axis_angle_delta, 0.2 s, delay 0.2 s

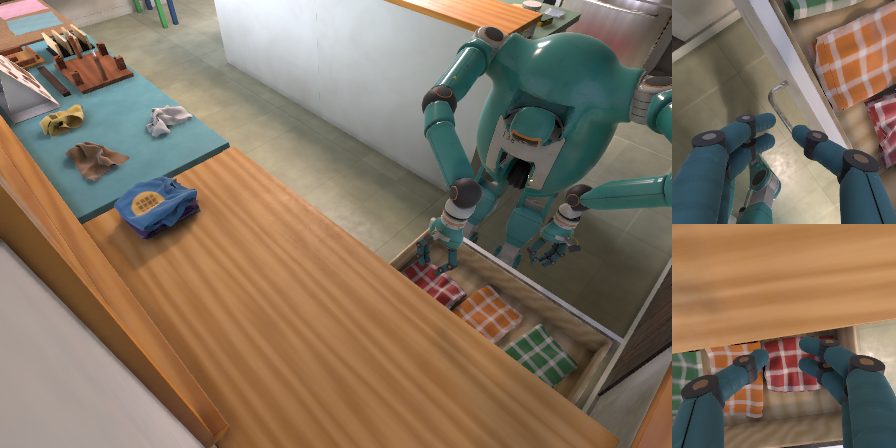R 613 -9 890, 25 -4 -97, -20 -98 -1, 29, tips 0 -24 146, 12 23 147, -12 22 147. L 317 204 791, 20 -2 -98, 74 -65 17, 15, tips 0 16 145, 12 -16 146, -12 -16 146. Base. Camera 1262 208 1761, -51 -43 -74, -65 76 0

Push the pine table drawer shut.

right position: 0.0 0.0 -0.1; rotation: 0.20 0.98 0.03 0.1; gripper: 3.0; thumb: 0.0 0.0 0.0; index: 0.0 -0.1 0.0; middle: 0.0 0.0 0.0
left position: 0.2 2.7 -0.4; rotation: 0.20 -0.04 -0.98 14.9; gripper: 1.7; thumb: 0.0 0.1 0.1; index: 0.0 -0.1 0.0; middle: 0.0 -0.1 0.0
base: 0.0 0.0 0.0
